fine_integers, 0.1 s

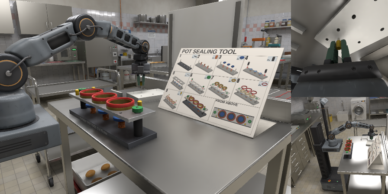R 663 90 86, 0 0 -100, 77 -64 0, 13. Base. Camera 24 -754 273, 60 76 -24, 78 -62 -1
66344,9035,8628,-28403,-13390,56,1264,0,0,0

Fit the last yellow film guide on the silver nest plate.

63351,5943,9518,-28398,-13375,84,760,0,-2,-1
